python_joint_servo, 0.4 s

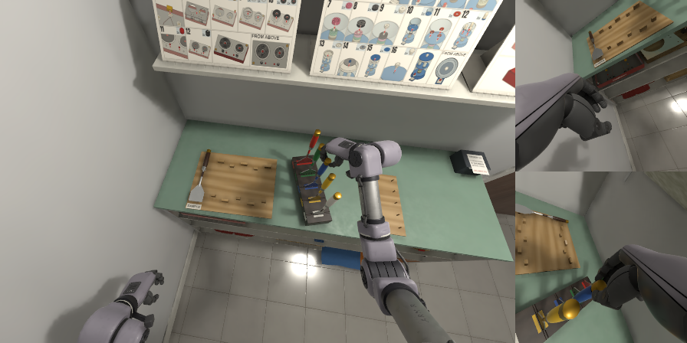R joints 17 17 101 34 -81 -25, 557 -313 329, 5 -1 -100, 86 51 3, 16, tips 15 32 124, 22 62 125, 5 64 125, -12 42 56, -28 41 51. L joints -50 28 132 10 -55 20, 195 337 214, -21 0 -98, -98 4 21, 26, tips 15 -26 124, 22 -68 126, 5 -68 126, -11 -40 66, -27 -38 59. Torso joints 761. Base. Camera 222 -7 993, 44 -5 -90, -11 -99 0
right.servo_j([0.302, 0.300, 1.758, 0.591, -1.422, -0.441])
right.gripper.move(0.016)
right.move_thumb(0.015, 0.032, 0.124)
right.move_index(0.022, 0.062, 0.125)
right.move_middle(0.005, 0.064, 0.125)
right.move_ring(-0.012, 0.042, 0.056)
right.move_little(-0.028, 0.041, 0.051)
left.servo_j([-0.870, 0.493, 2.303, 0.182, -0.965, 0.348])
left.gripper.move(0.026)
left.move_thumb(0.015, -0.026, 0.124)
left.move_index(0.022, -0.068, 0.126)
left.move_middle(0.005, -0.068, 0.126)
left.move_ring(-0.011, -0.040, 0.066)
left.move_little(-0.027, -0.038, 0.059)
torso.move(0.761)
base.move(0.000, 0.000, 0.000)

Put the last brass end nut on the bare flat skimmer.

right.servo_j([0.300, 0.302, 1.750, 0.602, -1.410, -0.443])
right.gripper.move(0.002)
right.move_thumb(0.016, 0.044, 0.120)
right.move_index(0.021, 0.056, 0.124)
right.move_middle(0.005, 0.057, 0.123)
right.move_ring(-0.012, 0.043, 0.056)
left.gripper.move(0.027)
left.move_index(0.023, -0.068, 0.126)
left.move_ring(-0.012, -0.040, 0.065)
